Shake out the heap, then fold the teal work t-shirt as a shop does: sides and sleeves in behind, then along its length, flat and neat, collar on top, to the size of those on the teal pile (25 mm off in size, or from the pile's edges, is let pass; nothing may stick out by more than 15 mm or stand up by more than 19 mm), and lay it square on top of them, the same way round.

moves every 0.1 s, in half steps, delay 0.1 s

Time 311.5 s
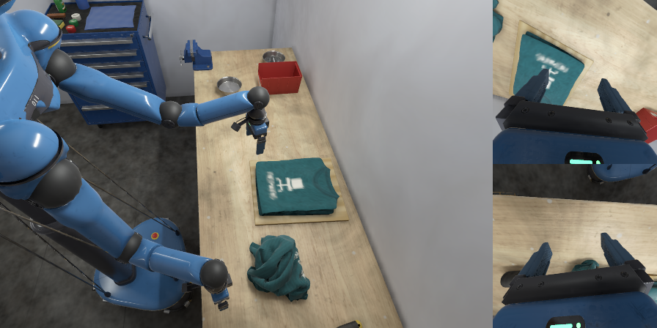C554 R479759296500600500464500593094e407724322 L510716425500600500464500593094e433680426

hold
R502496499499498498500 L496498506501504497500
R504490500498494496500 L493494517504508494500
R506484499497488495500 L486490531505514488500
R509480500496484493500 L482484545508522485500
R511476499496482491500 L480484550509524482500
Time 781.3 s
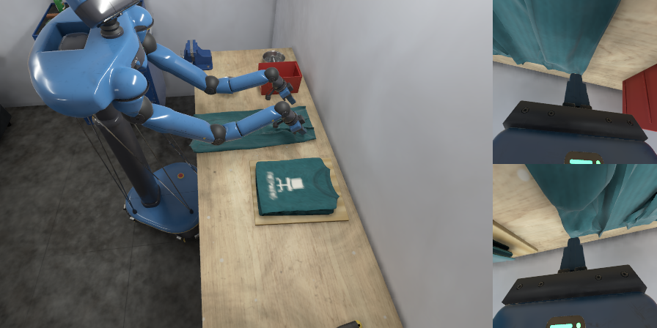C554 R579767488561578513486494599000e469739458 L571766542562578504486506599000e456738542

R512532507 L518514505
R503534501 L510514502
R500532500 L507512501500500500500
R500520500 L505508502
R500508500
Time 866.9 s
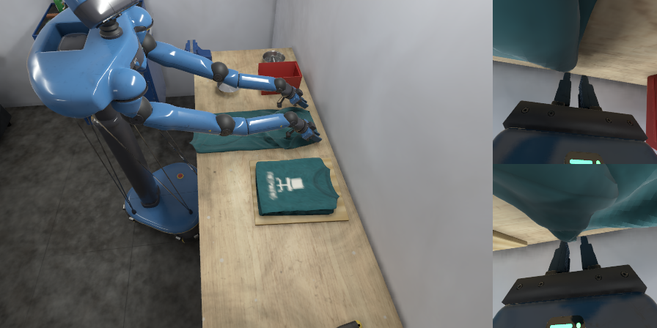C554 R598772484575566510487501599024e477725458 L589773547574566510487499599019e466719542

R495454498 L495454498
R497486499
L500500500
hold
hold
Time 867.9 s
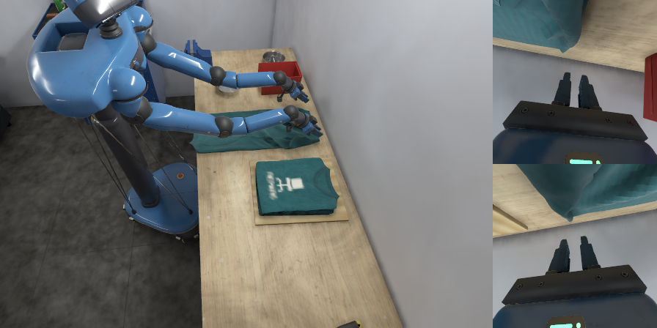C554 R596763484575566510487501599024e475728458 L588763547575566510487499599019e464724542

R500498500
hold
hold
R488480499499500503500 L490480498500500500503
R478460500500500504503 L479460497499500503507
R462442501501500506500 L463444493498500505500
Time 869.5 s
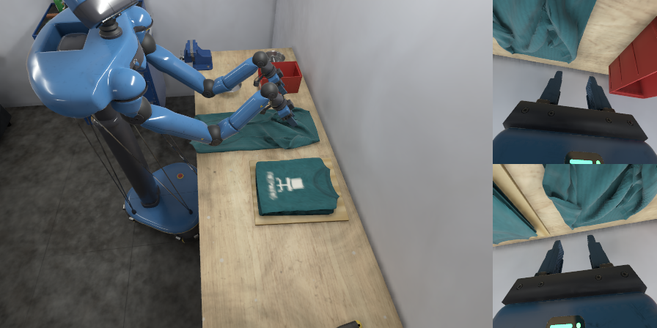C554 R557741482557582508487500599047e465742458 L550741539558581507487500599047e453741539

hold
R500502500499500503500
L500498500
hold
R497498499500498500500
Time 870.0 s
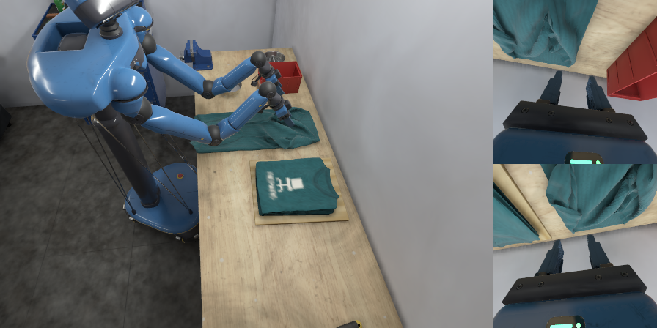C554 R555742482555583507487500599047e464743459 L548742538556583507487500599047e452742539

R497498499496494500500 L497498499504506503500
R497500499491488500504 L496500497508512503505
R494500501488480499500 L495500498512520503500
R491500500484474499508 L492500497517526503508
R491500500482472500500 L491498495518528505500
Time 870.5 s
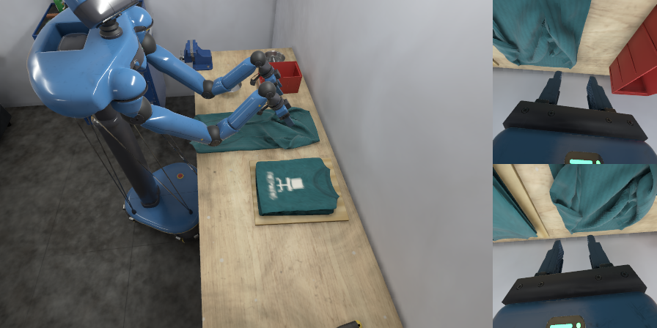C554 R554742482555583508475507597047e464743459 L547742538555583507499493600055e452742538

R490500503482470500511 L492498493519528506503
R492500502482470500500 L493498495518528505500
R491500500482472500503 L493500495518528505503
R491500500482472500500 L493500495518528505500
R492500502481472498503 L493498495518530505503
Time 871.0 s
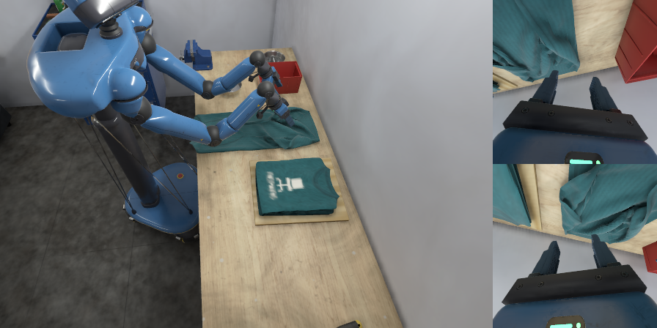C554 R552742482553585508450523583061e463744459 L545742536553585507526476594061e452742538

R492498502481472498500 L491498495518530505500
R492500502480472501503 L493500495518528505503
R492500502480472501500 L493500495516528506500
R492500502482470500503 L495500494516528506503
R492500502485470501500 L495500494516528506500
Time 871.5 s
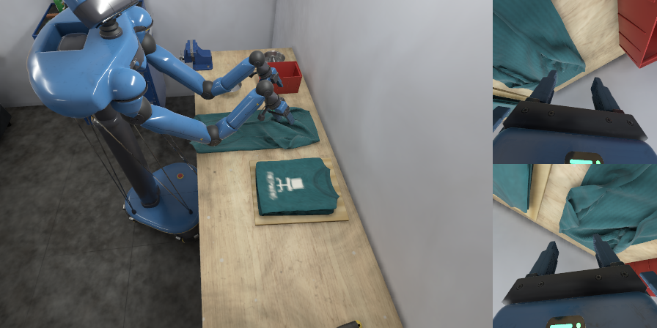C554 R550742483551586507430537561070e463744459 L543742535551586506552464577070e452742537

R493502504485472501503 L493500495516530506503
R493502504483472502500 L493502495516530506500
R493502504483470502504 L495502494515530504504
R493502504484470499500 L495504494515530504500
R493504504484470499503 L495504494516528506503
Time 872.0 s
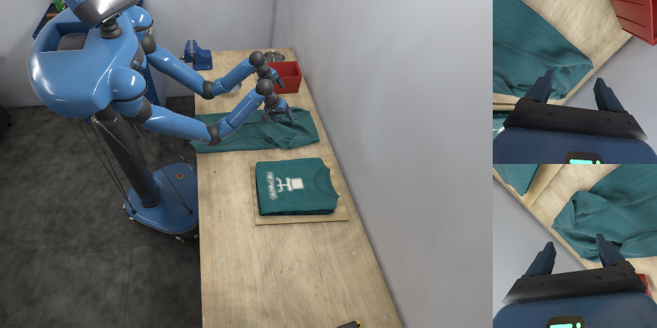C554 R548742484548587507416544532077e463744460 L542742533549587505573456553077e452742536

R493504504483470502500 L495504494516528506500
R495504504483470502503 L495502494516530506503
R495504504483472502500 L495504494516530506500
R494504505485472501500 L495504494515528504500
R495502503487476500500 L496504495512522503500
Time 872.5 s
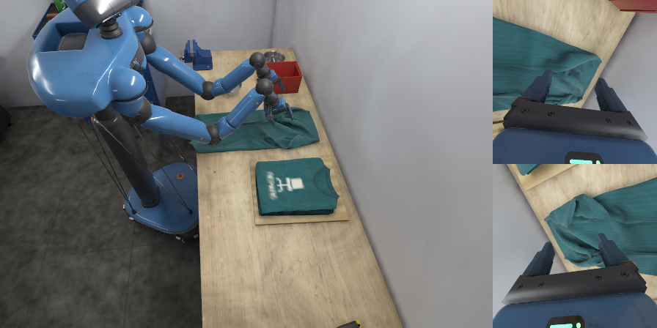C554 R546744485546589507411546497083e463744460 L540744531545589506587454521083e452742535

R496502502491484500500 L496504495508516503500
R498500501496492500500 L498502496504508503500
R498500501
hold
hold
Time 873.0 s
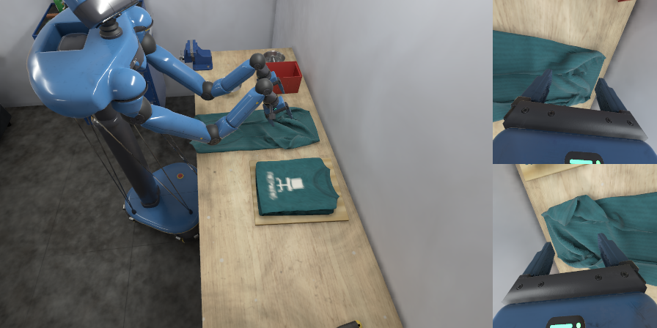C554 R546744485545589506412545488083e462744461 L540744531544589506589455512083e452742535

R511506504502500499503 L510504502501500497503
R526516507505500496505 L524512504502502495505
R541526511508502494500 L536522505501502493500
R549534514510502493507 L546528507501500493507
R554536516510502493500 L550530507501500493500
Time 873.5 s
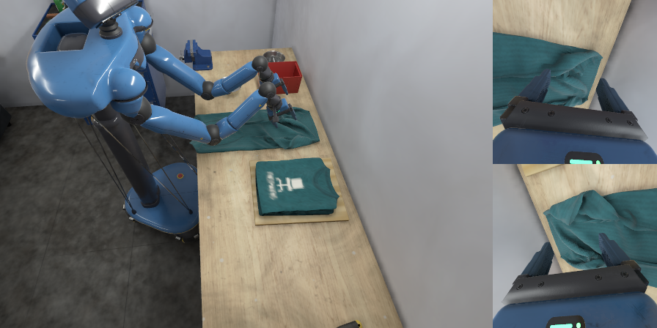C554 R553749487548587510413549491090e463744460 L546748531548588506587452511090e452742535

R554536516511500490500 L550530507500500491503
R554534516511500490500 L550530507500500491500
R553532517510502493504 L548528508500500491500
R543526515510502493500 L541522507500500491500
R530520507506500495500 L529516504501500493500
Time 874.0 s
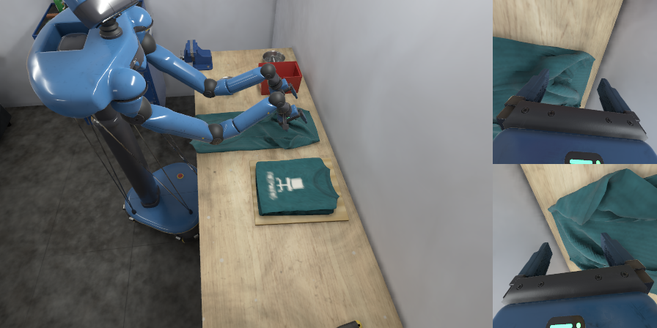C554 R567759492553583517416555496094e466741459 L560756533554584507583446511093e455739536

R515508504503500496500 L514506502
R503498501501500497500
R498498501
hold
hold
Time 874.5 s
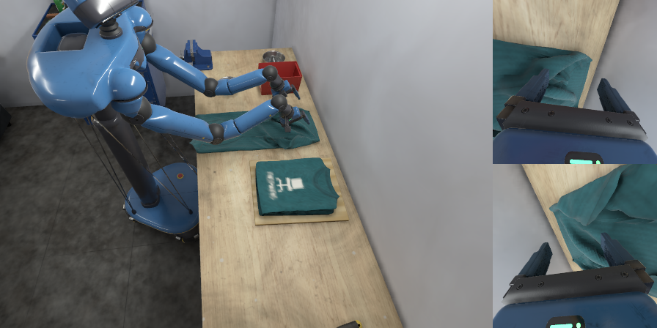C554 R570761493555581519418557497094e466740459 L562758534556583507582444511093e455738537

R499500498504502503500 L499502498496494500500
R498502496507506505494 L500502496491488500492
R497502495512508505500 L500504491484484499500
R497504495515510508489 L500504491479478499486
R496506493514512511500 L498504492479476499500
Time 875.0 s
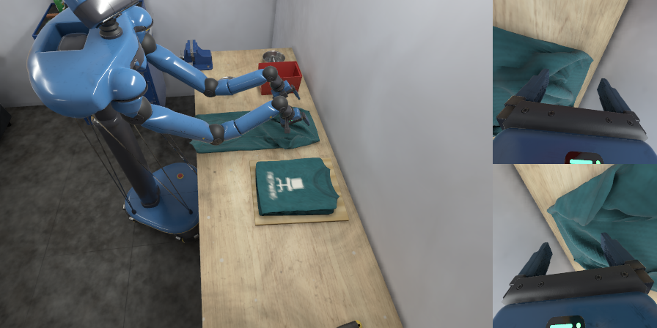C554 R570761492553582522416553505094e467740458 L563759532556583505580445524093e455738537

R496504493514512511485 L500504491479476499487
R496506493516512510500 L500506491479476499500
R496506493516512510496 L500504491479476499494
R496506493513512509500 L499504489479476499500
R496504493515512508496 L500506491479476497495
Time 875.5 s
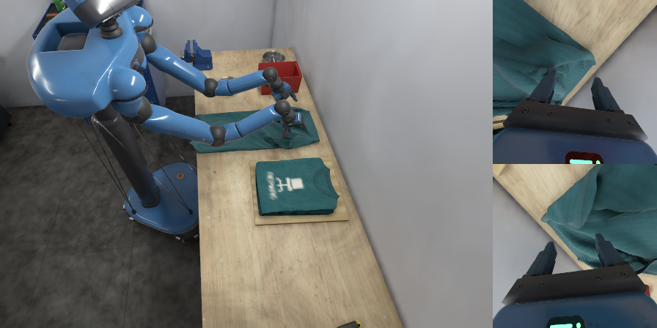C554 R569763490548583528412543522075e468740455 L563760530555583502570452552068e455738536

R496504493516512510500 L498506492477476498500
R496504493514510511495 L498504492478476500494
R496504493516510510500 L500504491479476499500
R496506493516512510496 L500506491479476499494
R496506493514512511500 L500506491479476499500
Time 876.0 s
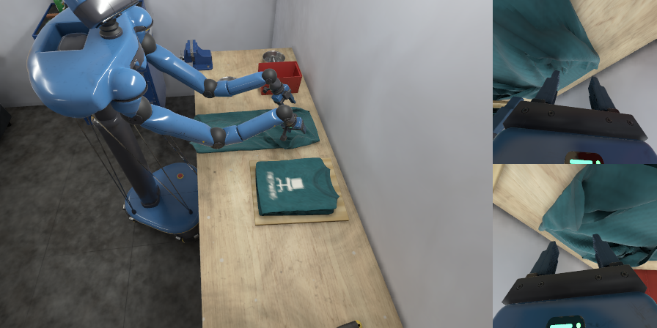C554 R568765488543583536412529539062e468740451 L563762527557582497553466578051e454740536

R496504493513512509496 L500504491479476499494
R496504493515512508500 L500504491479476499500
R496504493516512510495 L500504491479476499494
R497504495516512510500 L500504491479476497500
R497504495516512510496 L501504493479476497495
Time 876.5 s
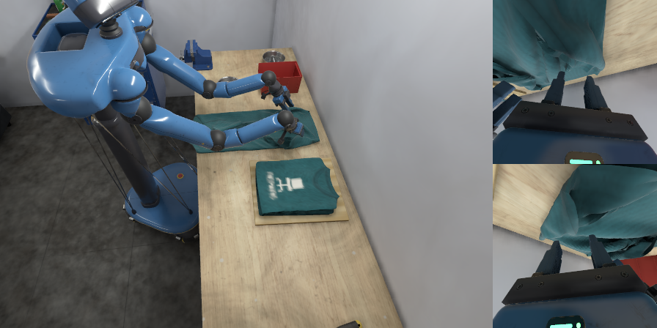C554 R568766486540582542415515551053e468741449 L563763525559581495535481592039e453741536

R496504493516510510500 L501506493478476500500
R498502492513510509500 L500506491479478499497
R497502495511510508500 L499504494484482499500
R498502496509506505500 L500502496488486499500
R499502498505502502500
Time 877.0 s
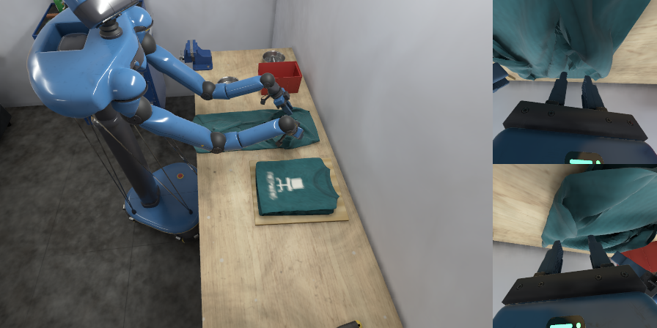C554 R567767484538579549420501560049e468741446 L563765523561579492514499599031e451743536

R499500498501502502497 L500500500498498501500
R500498500500500500497
R498498501500500500500 L498498501
R498500501
hold
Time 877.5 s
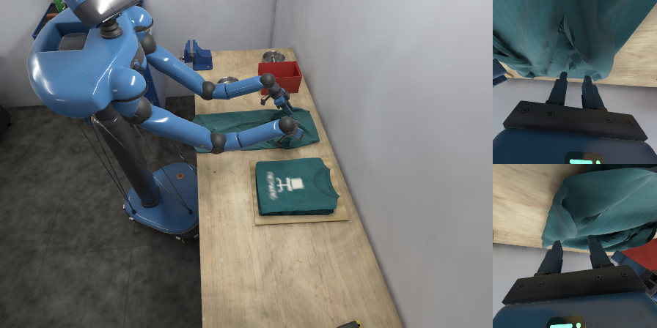C554 R567767484537579549421500561046e468741446 L563765523561579492513500599031e452742536

R500500500
hold
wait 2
R504502505 L508504498
R507506510 L516510497
R511512514 L521518497
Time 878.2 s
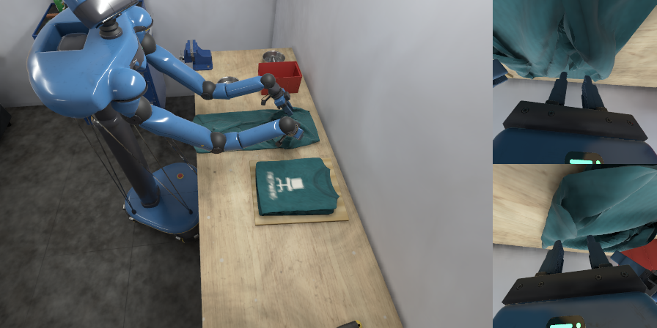C554 R568768485537579549421500561046e469741446 L564766523561579492513500599031e452742536

R513518518 L522526496
R512522516 L521528497499500498500
R509524514 L514530497
R504520509 L508528498
R503514505 L504520498
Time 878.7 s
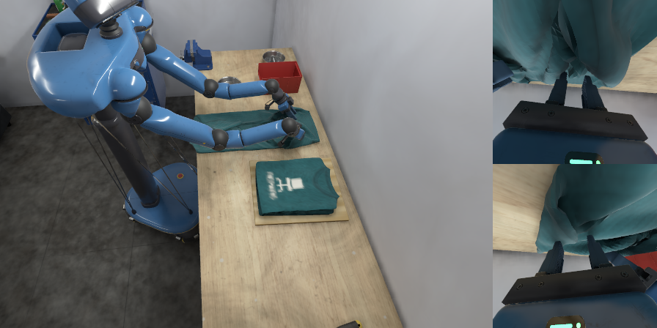C554 R571774489537579549421500561046e471738448 L570774522561579492513500599031e455738535

R501508502
L500502500
R500500500
hold
R500498500500500500487 L500498500500500500490
R498498501
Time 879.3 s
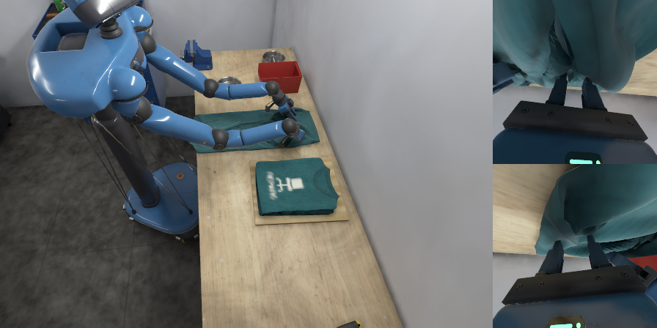C554 R571775490537579549421500561046e471738448 L570775522561579492513500599031e455738535

R496498502500500500473 L500500500500500500490
R496498502
R496498502500500500474
L498498501500500500490
R498498501500500500497 L498498501500500500490
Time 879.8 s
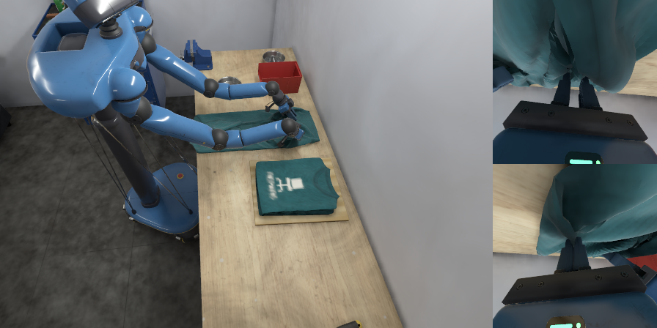C554 R571775490537579549421500561005e470738449 L570775522561579492513500599014e455738535

R498498501 L500500500500500500495
R498498501499500498505 L499500498500500500495
L499498498500500500495
R500500500500500500495
hold
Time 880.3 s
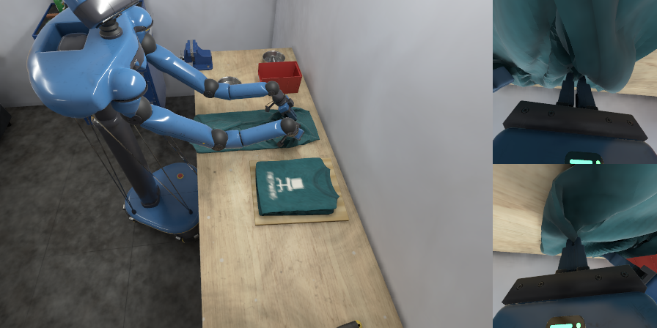C554 R570775490538579549421501561004e470739449 L570775522561579492513500599011e455738535

hold
hold
hold
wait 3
R500488500 L501488502
R502478499 L502476504
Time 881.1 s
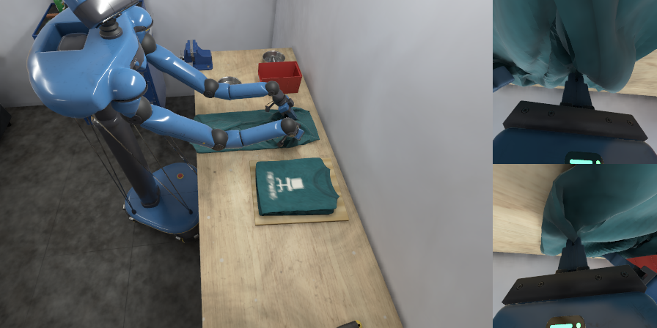C554 R570775490538579549421500561002e470739449 L570775522561579492513500599003e455738535

R503466496502502499500 L501464506
R502458495502504499500 L499458507499502498500
R504454494504510498500 L498454510500504496500
R505456491505516496500 L496456515499506494500
R504458489506518495500 L494456521498506492500
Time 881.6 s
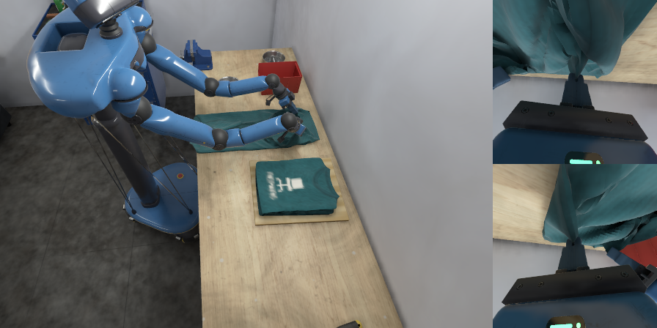C554 R571764489541577548424500565002e471738449 L570764524563577491515500599003e456737536

R505458487506518495500 L492458524498506492500
R506460484506518495500 L490460529498506492500
R505462482505518493500 L489464532498506492500
R504470485505514493500 L489470528498506492500
R504480489505510496500 L492478520
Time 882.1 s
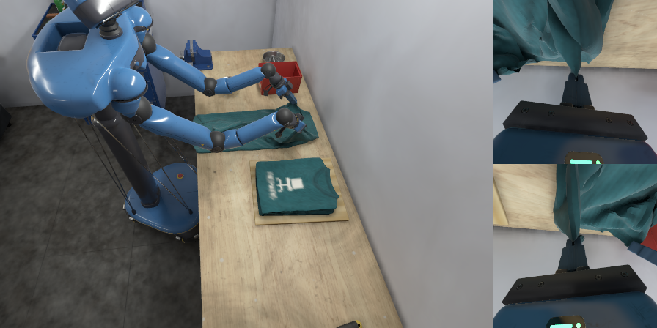C554 R573753484554571544437500578002e468742447 L567753532569571485521500598003e453741542

R501490493502506499500 L495490512
R501496497
hold
hold
hold
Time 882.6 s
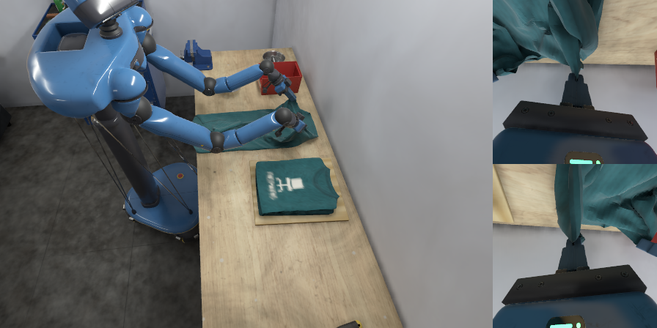C554 R573752483556571543439500579002e468742447 L567752534569571485521500598003e453741543

hold
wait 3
R496490493501502497500 L497490508501500497500
R496480487503504496500 L493478517500500496500
R492470479503504496500 L486470527497500495500
R491462473504504494500 L481462534496500493500
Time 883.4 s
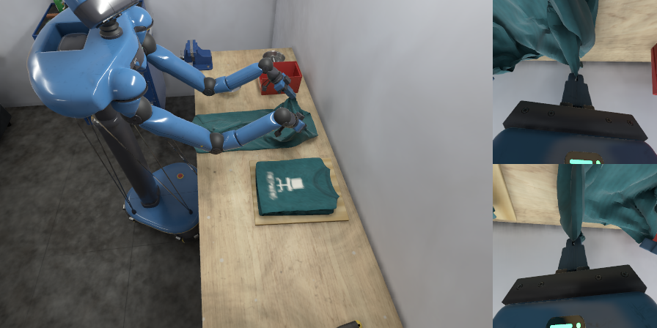C554 R573749481558569543440500580002e467743447 L566749536570569485521500598003e452742544

R490462471505506493500 L482460540498500492500
R492464470504506494500 L482464540498502492500
R491468469504506494500 L483468542498500492500
R491470469504506494500 L483470542498500492500
R493472468504506494500 L482472545498500492500
